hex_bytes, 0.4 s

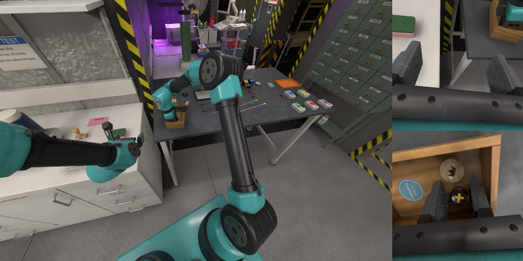R -134 581 593, 25 97 2, 4 1 -100, 34. L -294 455 361, -8 39 92, 100 0 9, 94. Camera 604, 0 75 66, 100 0 0

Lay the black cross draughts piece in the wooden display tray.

8108007C4800800800C07800800800800800800000
